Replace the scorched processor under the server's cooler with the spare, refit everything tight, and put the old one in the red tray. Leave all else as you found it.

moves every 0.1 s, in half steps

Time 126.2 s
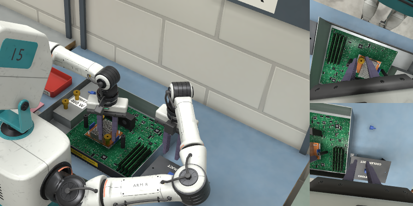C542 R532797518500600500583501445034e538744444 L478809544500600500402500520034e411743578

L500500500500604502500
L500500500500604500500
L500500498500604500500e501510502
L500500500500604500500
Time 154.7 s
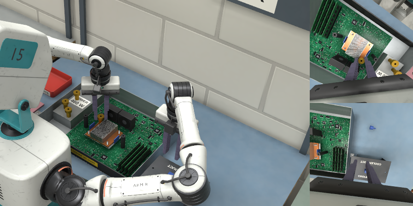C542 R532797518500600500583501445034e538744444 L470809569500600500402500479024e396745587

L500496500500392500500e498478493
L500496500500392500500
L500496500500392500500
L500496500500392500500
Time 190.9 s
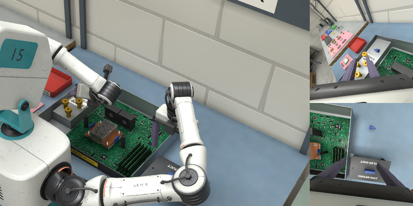C542 R532797518499600500583501445124e538744444 L447794584454562564588543522036e413721560

L485496502449552538500e459476514
L485498502449554537500e456484526
L484498504450556535500
L484502506452558533500
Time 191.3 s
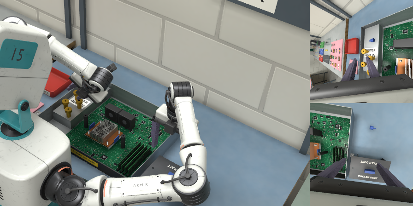C542 R532797518499600500583501445124e538744444 L444793585460573556570564467036e403717566

L484504504453560531500
L483502504455564530500
R498500501 L483502504458566528500
R480500513 L484504504458566526500e456506526
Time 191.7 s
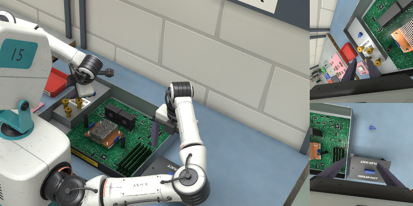C542 R532797518499600500583501444124e538744444 L440794586467582547527556421036e393720575

R460502527 L484504504459566524500e455496515
R441502538 L483502502461568523500e454502519
R430502546 L483502502462572521500e454516527
R425504549 L484504504463574517500
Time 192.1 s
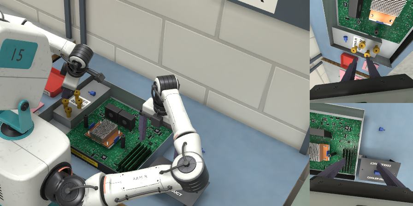C542 R520798526500600500583500445124e537740453 L437794586474590536472529408036e382721580

R425504549 L484504504465574516500
R425502549 L483502504467574514500
R425502549e477478564 L483502502470574511500
R426502547e471476563 L485502502471576507500
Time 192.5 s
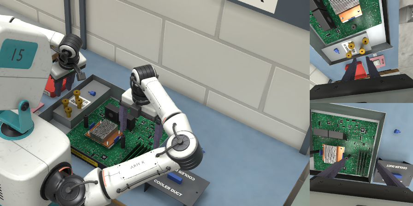C542 R503799537500600500583500445124e533736468 L433795587482595525424503435036e372727586

R427502549 L485500502471578507500
R427502549 L484500504474580506500
R427502549 L484502504475580502500e456526511
R425504549 L483502502478578498500
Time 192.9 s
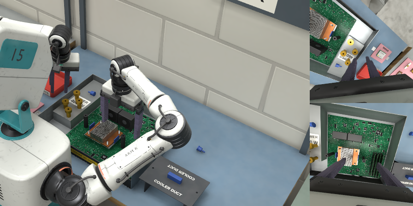C542 R487799548500600500583500444124e525733483 L430795588491599513401492491036e361734590

R428508546 L483502502480580497500
R445522536e465498547 L485504502481582495500
R465538524 L487504503483574494500
R482542512 L494502500491546496500
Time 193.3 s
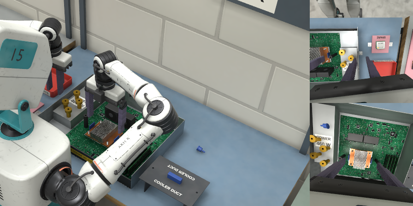C542 R474804556500600500583500444124e517733495 L426796588499600501413499550036e353742592

R495542503
R500538500
R500534500
R502528500
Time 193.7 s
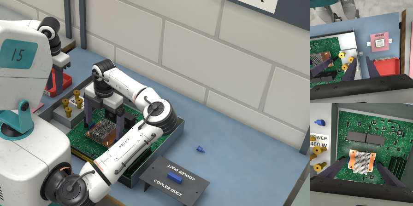C542 R473812557500600500583500445124e518737496 L426796588500600500417500556036e352742592

R502520500
R500508500
hold
hold
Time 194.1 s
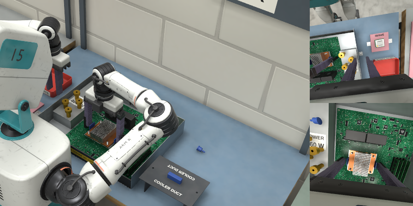C542 R473815557499600500583501445124e518738497 L426796588500600500417500555036e352742592

hold
hold
R500500500500500500460
R502500500500500500460
R502500500500500500460
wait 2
R500500500500500500490
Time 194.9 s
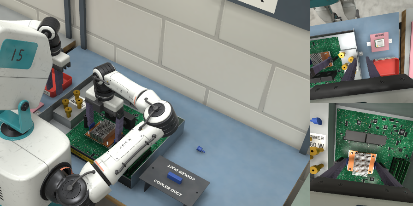C542 R474815557499600500583501445113e518738497 L426796588500600500417500555036e352742592

R500500500500500500490
R500500500500500500490
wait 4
R500494500 L500500500500500500522
R500486500
R500476500
R500468500
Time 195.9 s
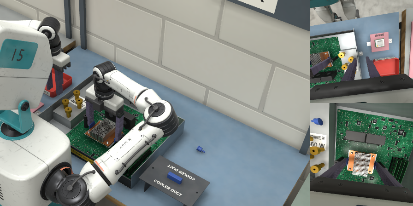C542 R474813557499600500583500445113e518737496 L426796588500600500417500555042e352742592

R498458500
R500454500
R500454500
R502454499e492476492
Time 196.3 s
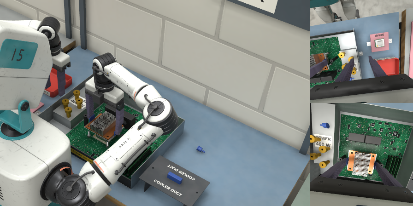C542 R474804556499600500583501445113e517734495 L426796588500600500417500555058e352742592

R514446495e498474483
R532444488e509480473
R561462481e527494459
R581484473e538506450 L502500499
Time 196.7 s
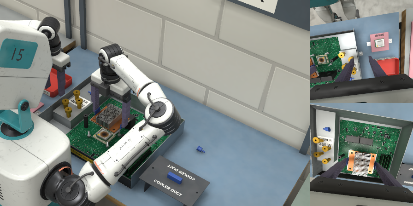C542 R481794554499600501583501445113e520730489 L426796588500600500417500555058e352742592

R590496470e541512446 L520502487
R592496470e536514447 L540502473
R593496468e534516449 L557504461
R591498468e529516450 L567504455
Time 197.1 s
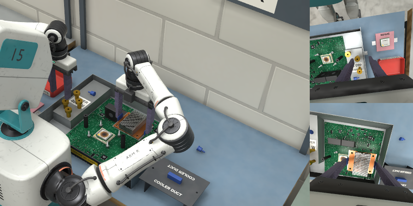C542 R502794547499600500583501445113e529734477 L434797583500600500417500555058e360740592

R590498470e525514453 L572506452
R590496470e520514456 L572506452
R590496470e517514457 L572506452
R590496470e516514463 L572504452
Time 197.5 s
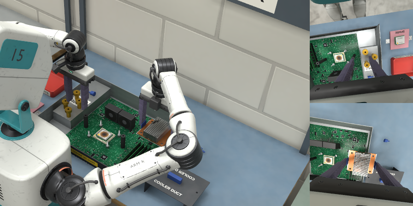C542 R522794540499600500583501445113e534737466 L450798572499600500417499555058e378738590

R590494470e513514466 L573504451
R590498470e510512470 L570506452
R586508472 L570510452
R577520474 L567516455
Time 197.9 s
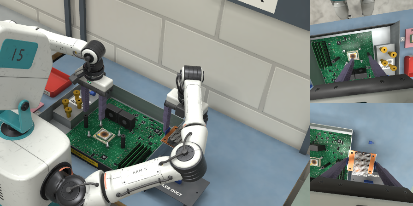C542 R542795533499600500583501445113e536741459 L466799561499600500417499555058e395737584

R550540484 L548534467e546508481
R520554493 L527548482
R502546500 L512540493
R498534501 L502528499
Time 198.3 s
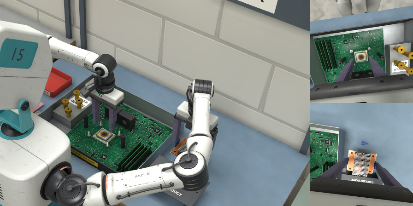C542 R549806531499600500583501445113e538746457 L474808556499600500417499555058e403740582

R498528500 L498522500
R498528500 L498520500
R498524500 L500512500
R498518500
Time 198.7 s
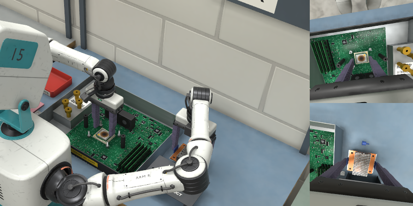C542 R549813531499600500583501445113e539749456 L474812556500600500417500555058e403742582

R498508500
hold
hold
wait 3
R498492501
